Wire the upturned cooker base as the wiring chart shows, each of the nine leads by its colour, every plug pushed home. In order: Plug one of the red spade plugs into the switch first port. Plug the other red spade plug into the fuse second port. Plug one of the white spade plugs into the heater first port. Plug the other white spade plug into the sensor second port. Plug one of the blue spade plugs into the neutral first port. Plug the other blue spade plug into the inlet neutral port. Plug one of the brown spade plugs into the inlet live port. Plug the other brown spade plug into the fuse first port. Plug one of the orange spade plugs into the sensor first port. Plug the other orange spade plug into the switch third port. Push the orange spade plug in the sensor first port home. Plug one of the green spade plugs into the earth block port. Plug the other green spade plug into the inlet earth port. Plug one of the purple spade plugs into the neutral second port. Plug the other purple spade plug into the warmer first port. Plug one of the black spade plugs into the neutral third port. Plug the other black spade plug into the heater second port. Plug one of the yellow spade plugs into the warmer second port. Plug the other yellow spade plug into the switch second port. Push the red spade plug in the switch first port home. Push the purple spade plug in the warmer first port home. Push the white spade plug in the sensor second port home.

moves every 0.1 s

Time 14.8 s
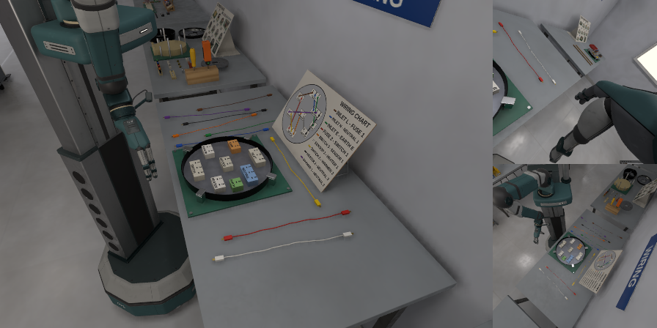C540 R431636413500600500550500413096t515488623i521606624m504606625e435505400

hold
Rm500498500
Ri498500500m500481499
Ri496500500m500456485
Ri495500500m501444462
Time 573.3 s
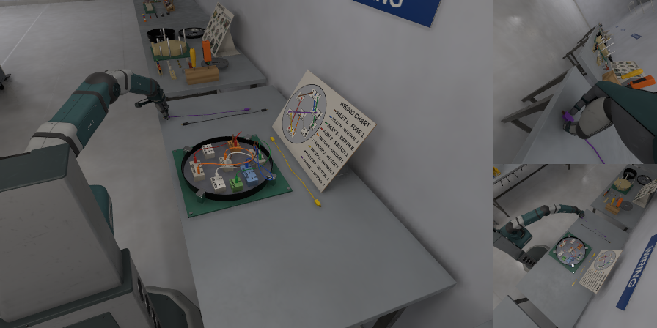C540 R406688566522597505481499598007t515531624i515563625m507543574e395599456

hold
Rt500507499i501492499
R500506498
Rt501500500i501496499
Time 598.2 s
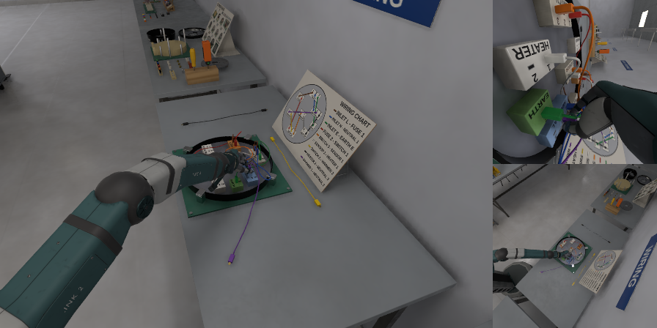C540 R505674452566571526471492595007t515531625i515562625m507544574e450596340

Ri499505501
hold
R501500501
Rt500506500i500498501
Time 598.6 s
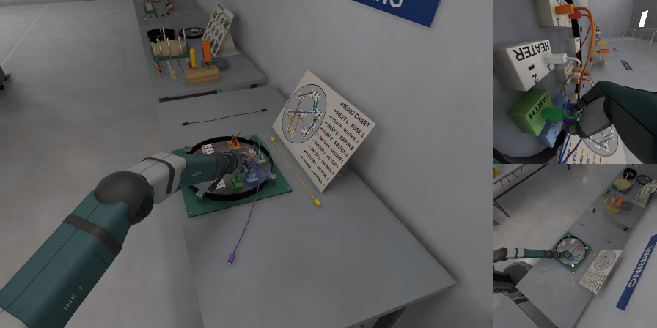C540 R505674452566571526471492595008t515531625i515563625m507544574e449595340

Ri500496501
Rt500504500i501495500
Rt500499499i501492499
Ri501491499
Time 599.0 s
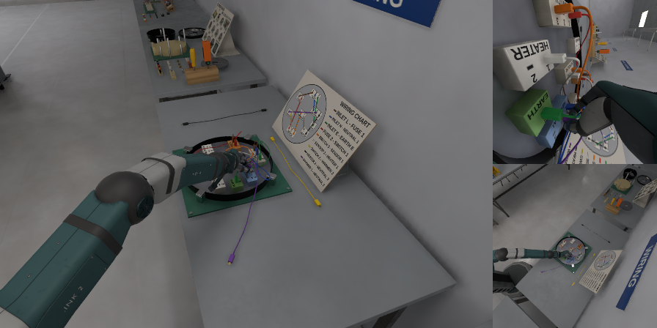C540 R505674452566570526471492595004t515532625i516559626m507544574e449596341

hold
Rt500502500
Rt501513497i502487495m500499499
Rt502523493i504478491m500500497
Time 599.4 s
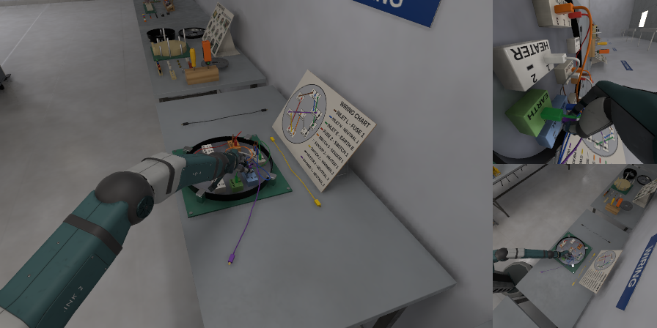C540 R505674452566570526471492595004t515531625i516556626m507544573e449596341

Rt504530488i506471486
Rm500500497
Rt503527489m500500497
Rm500500497
Rt503527489m500500497
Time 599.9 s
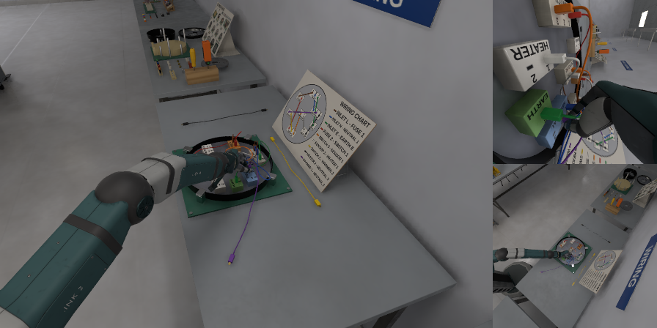C540 R505674452566570526471492595001t514534624i516556626m507544568e449596341

Rm500500497
R501501499501500500500m500500497
R502503497505502501500
R503505495508504503500m500500497
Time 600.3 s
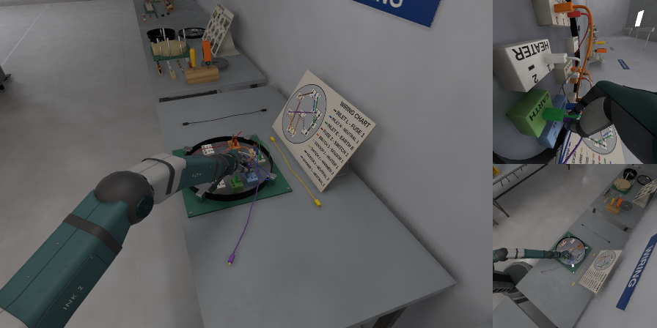C540 R505674452566570528473487595001t514535624i516556626m507544565e450595340

R503507495508505504500
R502508497507504504500
R502510498505503503500
R502511497503502503500
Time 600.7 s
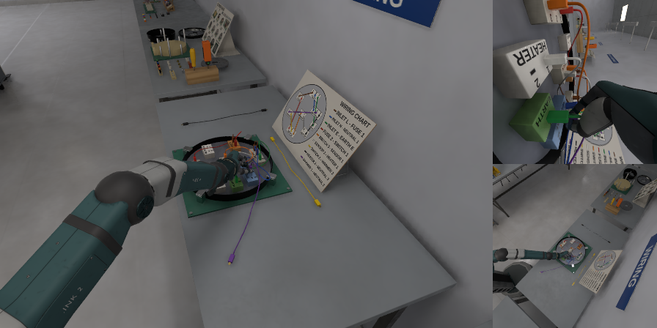C540 R505675452564569532478476595000t511536623i516557627m507544563e450595340

hold
hold
hold
hold
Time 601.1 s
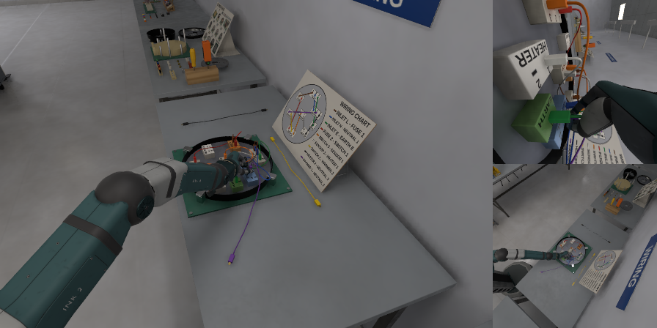C540 R505675451564570533479475595000t510537623i516558627m507544563e450595340

hold
R501503499
R501498499497500501500
R501494501490499502500
